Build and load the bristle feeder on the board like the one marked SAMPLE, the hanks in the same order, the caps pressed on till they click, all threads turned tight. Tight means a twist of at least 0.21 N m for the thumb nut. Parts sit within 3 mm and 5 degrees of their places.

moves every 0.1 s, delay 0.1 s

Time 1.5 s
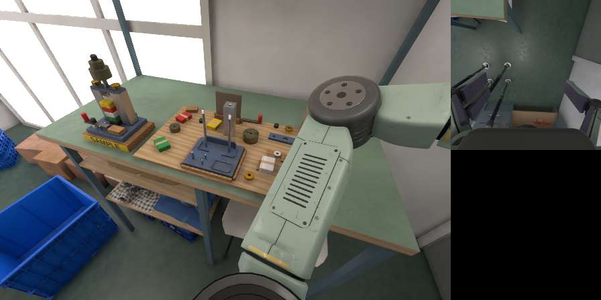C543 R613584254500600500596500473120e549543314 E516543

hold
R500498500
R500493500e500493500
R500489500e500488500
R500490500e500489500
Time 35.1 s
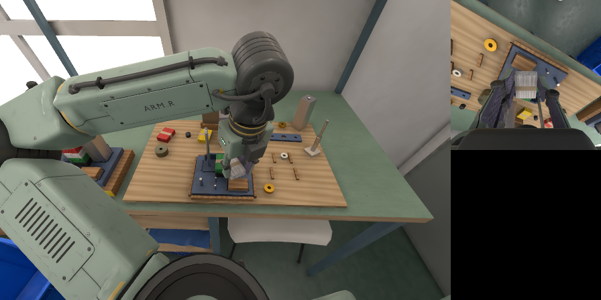C546 R505587316495599515405500468040e421549286 E483547

R486503512500525500500e487507481
R490502510500518500500e493507490
R495501505500509501500e497505498
Re499502500
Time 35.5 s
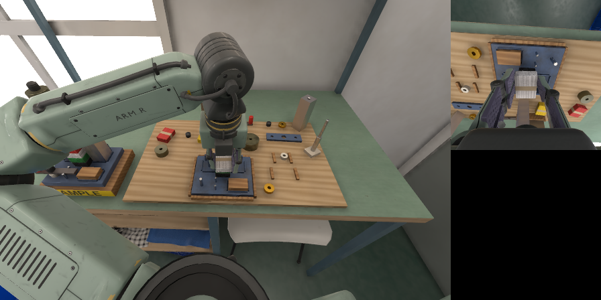C546 R499588321501599515400500501040e418552281 E483547

hold
hold
R501501506
R501504512500501500500
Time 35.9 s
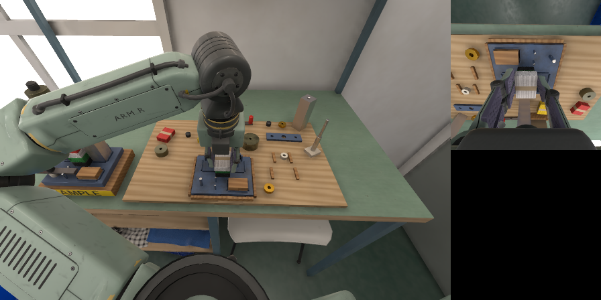C546 R499588321500599516400500502040e418552282 E483547

R500506510
R500507504501500499500
hold
R500501500
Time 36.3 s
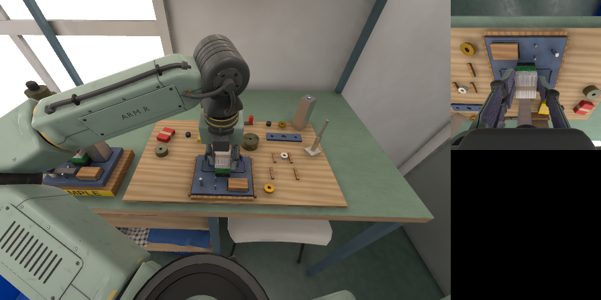C546 R499590324501599516400500502040e418554283 E483547

hold
hold
R500500500500500500510
R500500500500500500505
hold
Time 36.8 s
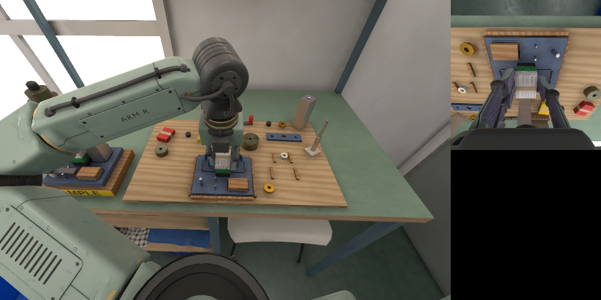C546 R499590325501599516400500502042e418554283 E483547

hold
hold
hold
R500494500
R501487499e503490499
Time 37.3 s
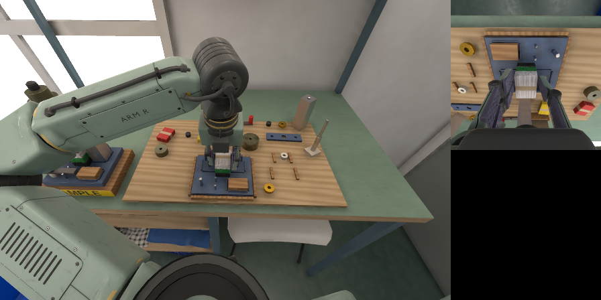C546 R499589325501599516400500502045e418554283 E483547

R504479494500497500500e505482498
R507475489499494500503e508478499
R514476488498488500500e513471502
R522481491498482500500e521464506
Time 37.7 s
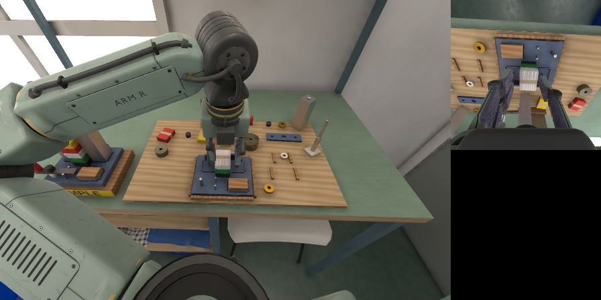C546 R503580321499599515400500492048e422544283 E483547

R531488501498475500500e528468519
R537494511497470499500e535483538
R540500518496466498500e538494545
R539504522497463498500e538500543
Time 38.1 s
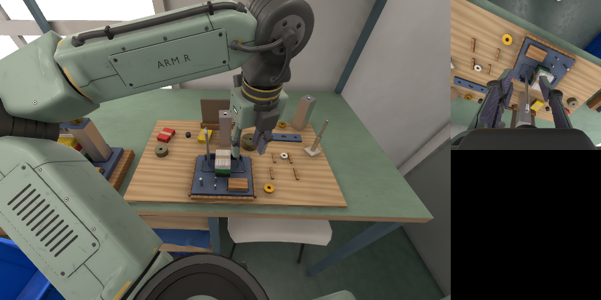C546 R518576324495599509413500451048e436535296 E483547

R538509525498462497500e536506540
R535514526498462497500e532511535
R531522527498461496500e527514529
R527528526499463496500
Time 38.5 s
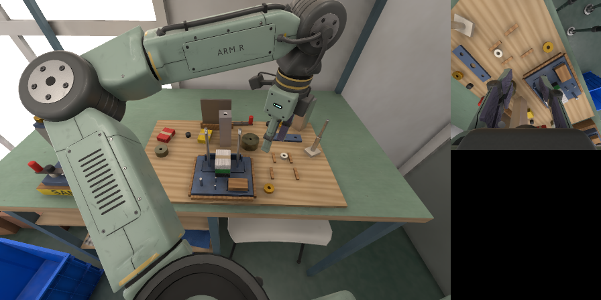C546 R533582335495600502453499412048e450538311 E483547

R526531524500465496500e518514519
R525530521500469497500e517520520
R522525517500476497500
R517517512501484498500
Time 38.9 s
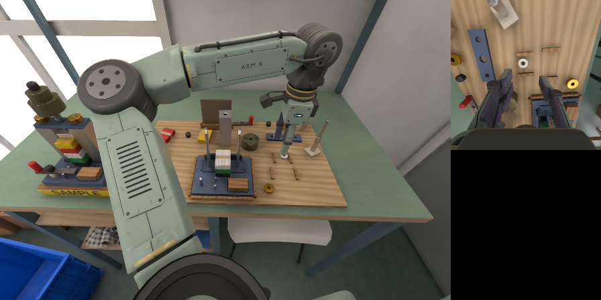C546 R544595344499600499497499400048e459544319 E483547

R509508506501492498500
hold
hold
hold
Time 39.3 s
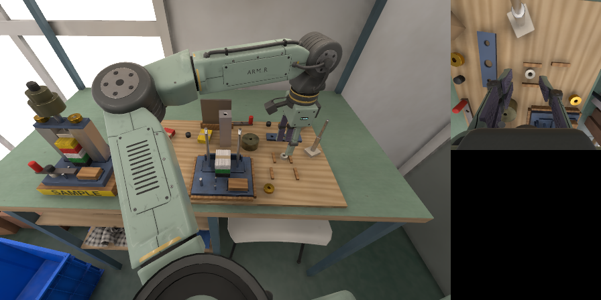C546 R546597346500600500504500400048e460545321 E483547

R500511500501500500500
R500522500
R500523500
R500516500
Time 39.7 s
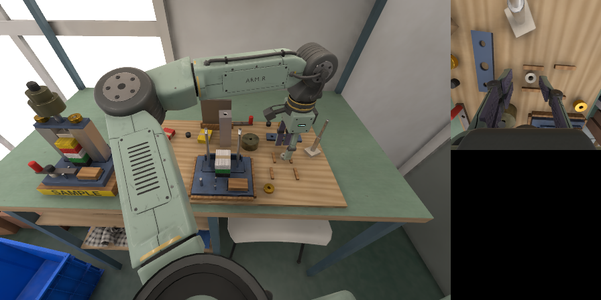C546 R546604346500600501504501400048e459549321 E483547

R500508500
hold
hold
R500500500500500501460
R500500500500500501460
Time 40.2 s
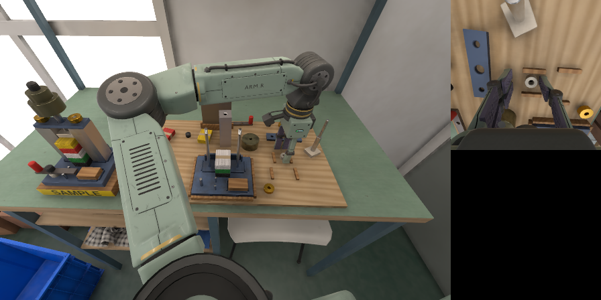C546 R546606346500600501504501400048e459550322 E483547

R500500500500500500460
R500500500500500500460
hold
hold
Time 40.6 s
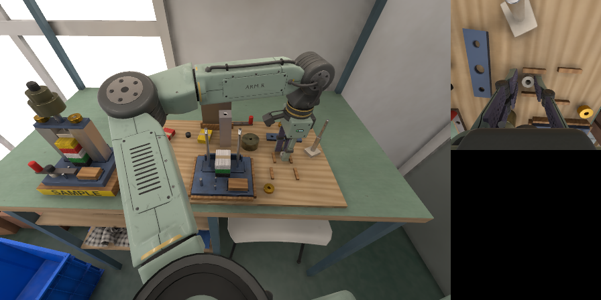C546 R546606346499600501504501400021e460550322 E483547

hold
hold
hold
hold
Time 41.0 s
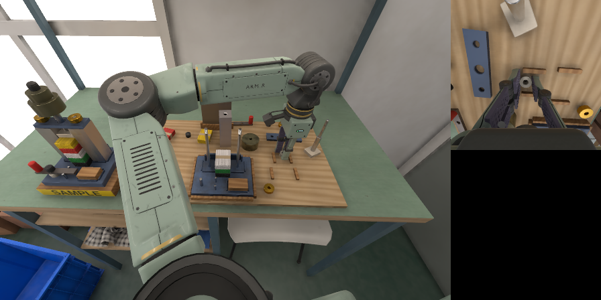C546 R546606346499600501504501400020e460550322 E483547

hold
hold
R500496500e500495498
R499492499
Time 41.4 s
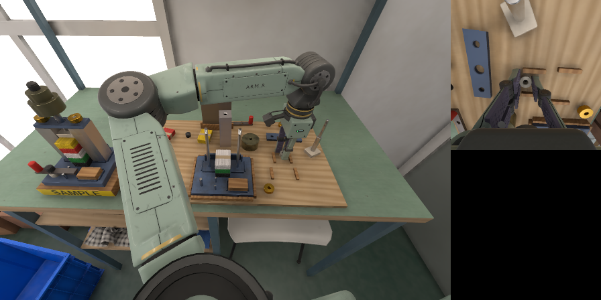C546 R546606346499600501504501400020e460549322 E483547

R495486494
R488481487
R479479477
R471480468e470490478
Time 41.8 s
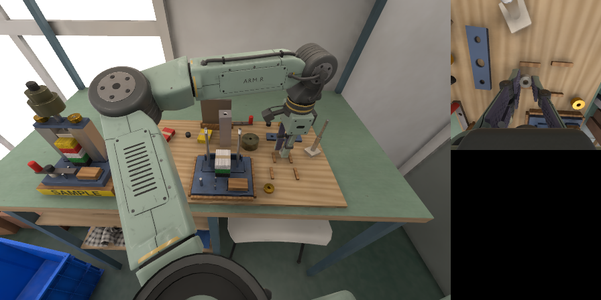C546 R543599342500600501504501400020e454545317 E483547

R467484463499501500500e465492474
R464486462499503500500e464497472
R462487461498505500500e463502470
R461488461498505500500
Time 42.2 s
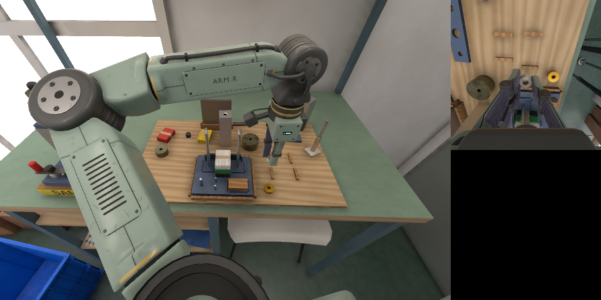C546 R528592326500600502501502400020e438544305 E483547

R459492465
R456496471499501501500
R452500479e464517457
R452504489e466509448
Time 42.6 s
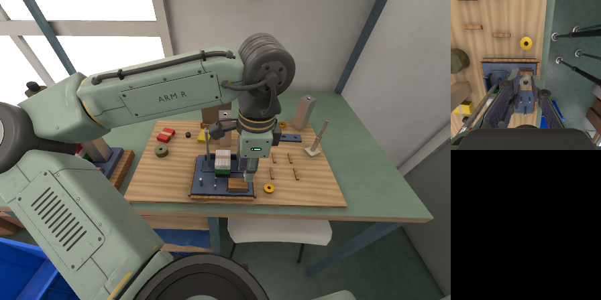C546 R510589312501600501498501400020e422550289 E483547

R453507501e472502445
R455508510e480501452
R465507513e487505469
R475505511e493502480
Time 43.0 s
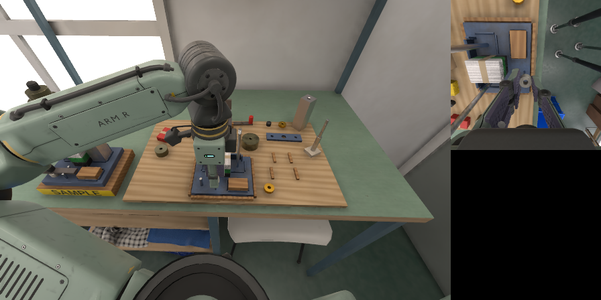C546 R490592313501600500498500400020e413552269 E483547

R488503506e498497489
hold
hold
hold
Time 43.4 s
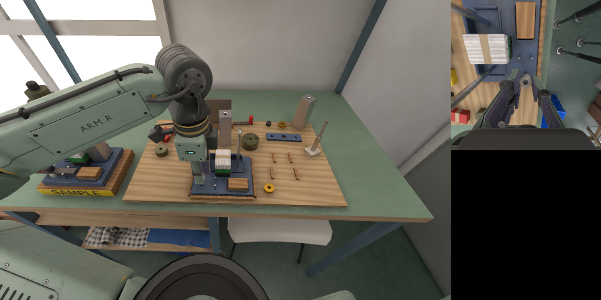C546 R486592315500600500498500400020e412551266 E483547

R500503501
R499506501
R499508500
R500510500
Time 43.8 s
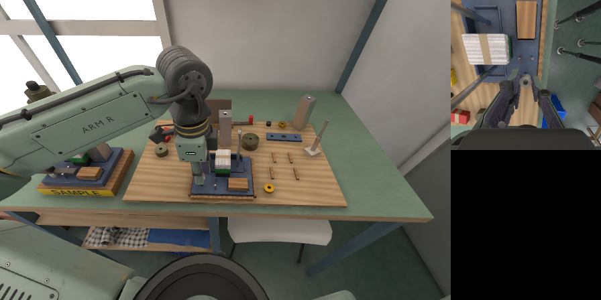C546 R485594315500600500498500400020e412553266 E483547

R500512500
R500514500
R500513500
R500509500
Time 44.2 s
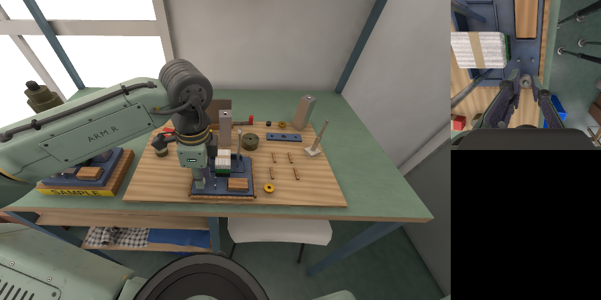C546 R485600315500600500498500400020e411556266 E483547

R500505500
hold
hold
R500500500
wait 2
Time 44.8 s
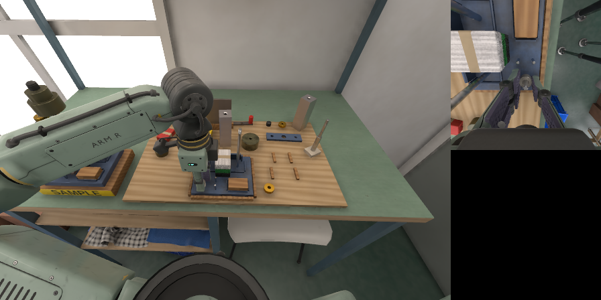C546 R485601315500600500498500400020e411556267 E483547

hold
R500500500500500500510
R500500500500500500508
hold
hold
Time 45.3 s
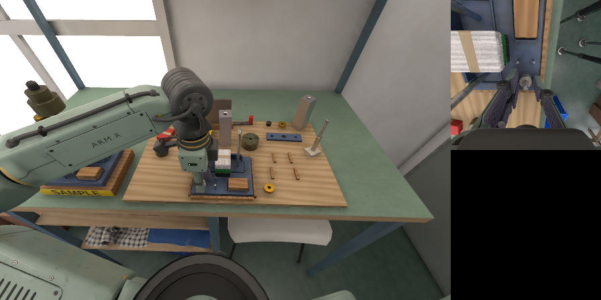C546 R485601315500600500498500400028e411556267 E483547

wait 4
R499500500
hold
hold
hold
R501495500
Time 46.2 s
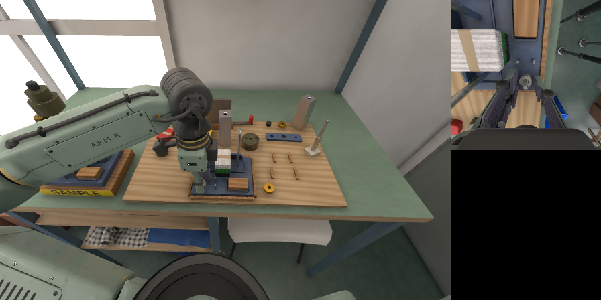C546 R485601315500600500498500400028e411556266 E483547

R501488500
R499478502
R495470504500500500503
R489464510e506481497
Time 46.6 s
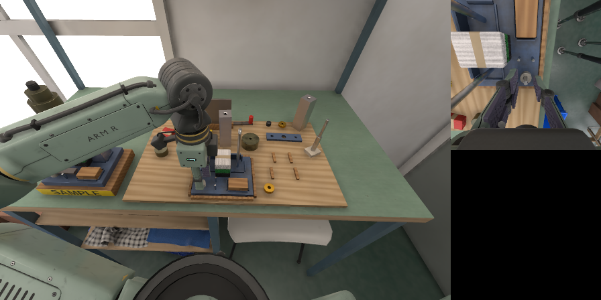C546 R485594316500600500498500400028e412553267 E483547

R483462518e508470490
R476466527e508474493
R473474533e506487504
R476484538e505496514
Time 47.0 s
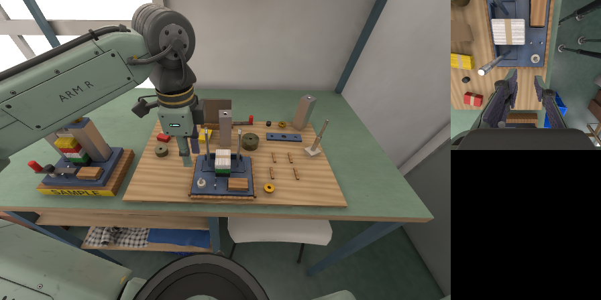C546 R476579325500600500498500400031e415544265 E483547

R480489542e508496521
R492495543500499501500
R505500542
R517501544
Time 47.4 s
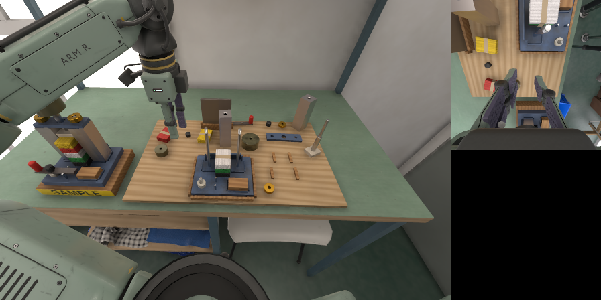C546 R471574342500600499499499400031e420543277 E483547

R524500546e524493540
R528499544501499500500e528492539
R530498544e530495539
R530497545e533502542
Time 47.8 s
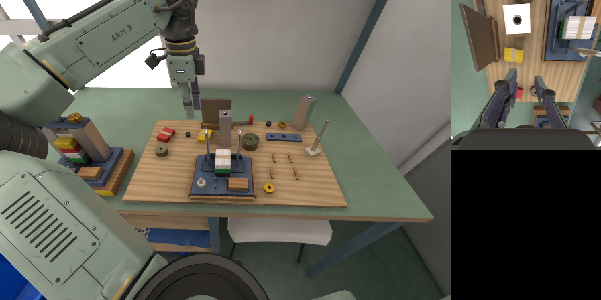C546 R480574362500600499499499400031e431540295 E483547

R530497544501499500500e535504541
R532499543e538502537
R533501541
R534507535
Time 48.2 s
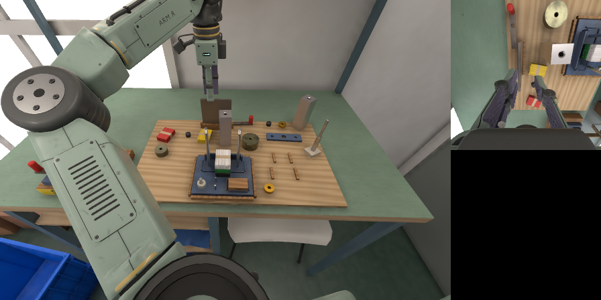C546 R493572380501600499500499400031e448541312 E483547

R534514528
R532522517501499501500
R530528506e512510510
R526534495e499512504
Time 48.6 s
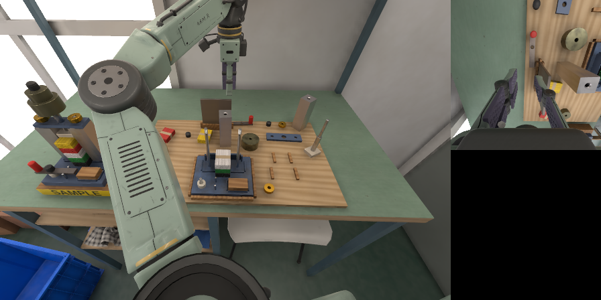C546 R507579390500600499501499400031e459545320 E483547

R522535488e492513501
R516529486e490511499
R510520488500500499500
R504510494
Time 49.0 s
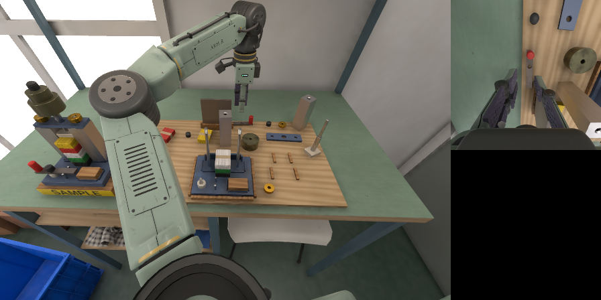C546 R516592386500600500501500400031e456549320 E483547

hold
hold
hold
R500508500
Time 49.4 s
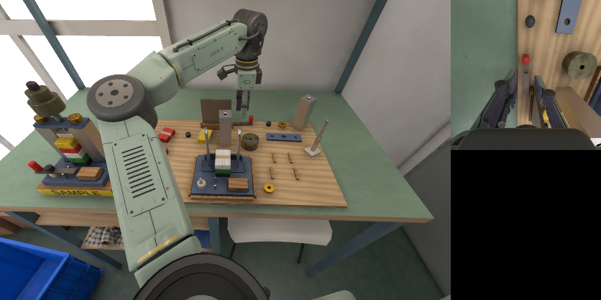C546 R516594385500600500501500400031e455550320 E483547

R500517500
R500522500501500501500
R501522500e496508500
R500518500500500500500e497506500
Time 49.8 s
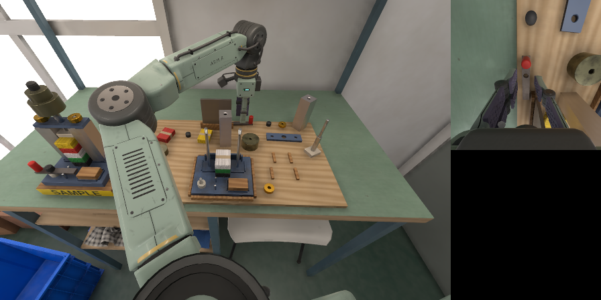C546 R516603385500600501501501400031e454554321 E483547

R500513500
hold
R500502500
hold
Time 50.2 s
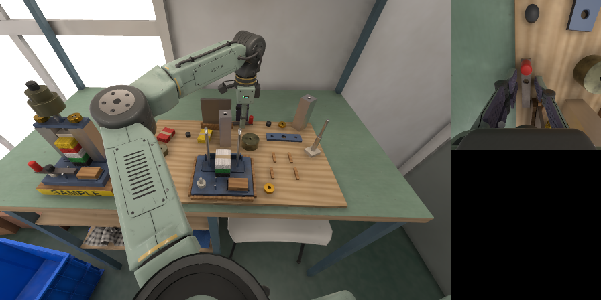C546 R516606385500600500501500400031e453555321 E483547

R500500500500500500469
hold
hold
hold
hold
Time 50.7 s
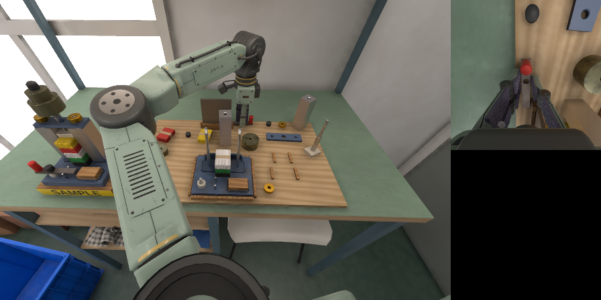C546 R516606385500600500501500400016e453555321 E483547

hold
hold
hold
hold
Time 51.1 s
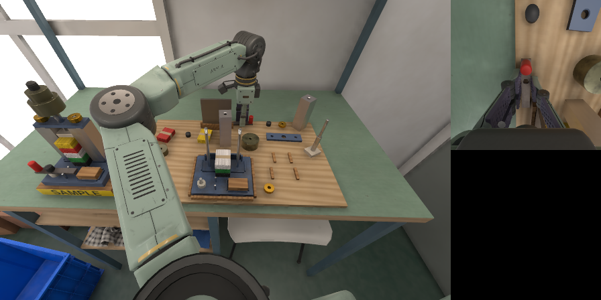C546 R516606385500600500501500400016e453555321 E483547

hold
R500496500
R500490500
R500479500
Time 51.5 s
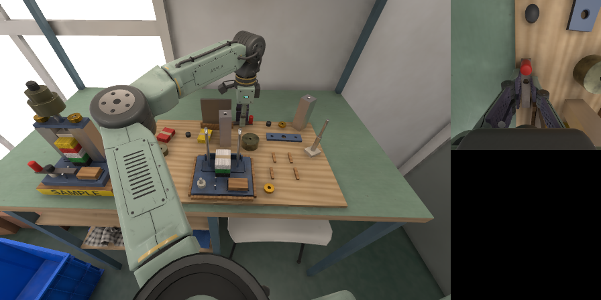C546 R516605385500600500501500400016e454555321 E483547

R500469500
R499457500e508478496
R497449500e510473495
R494450499e508476494
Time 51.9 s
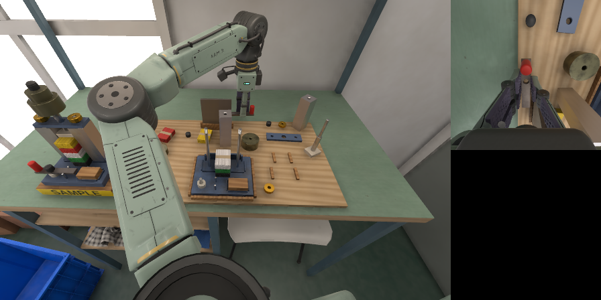C546 R516589385500600500501500400016e457546319 E483547

R490458497500499500500e504481493
R484472493500493500500
R477482487500485500500
R470492478500476500500
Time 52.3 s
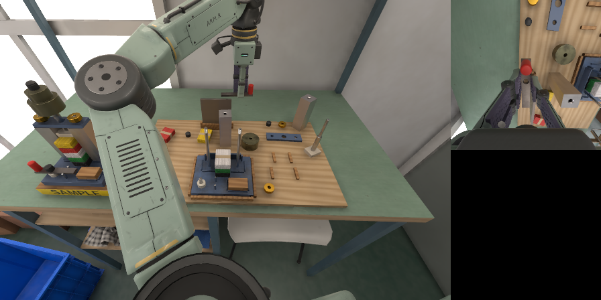C546 R510573383500600501509501400016e454540315 E483547

R466498472499470500500e465491471
R465501469499466500500e465489466
R466502467499464500500e467490464
R468503467499463500500e469496466
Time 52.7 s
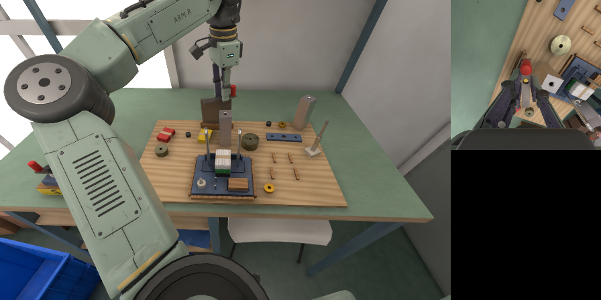C546 R496573370500600501552501415016e439536300 E483547

R470503468499463500500e471504469
R471503468499463500500
R472502468499462500500
R473501468499462500500e477504467
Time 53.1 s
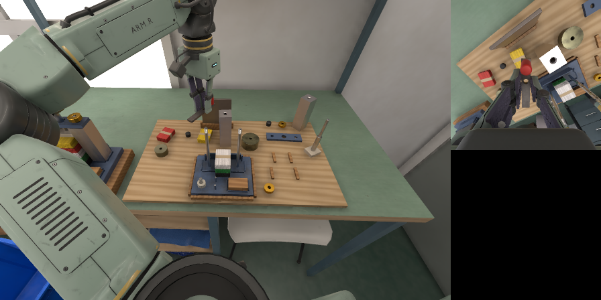C546 R483574356500600501590500456016e428535285 E483547

R475501468499463500500
R476501468499463499500
R477500467500463500500
R479499465500463500500e487502462
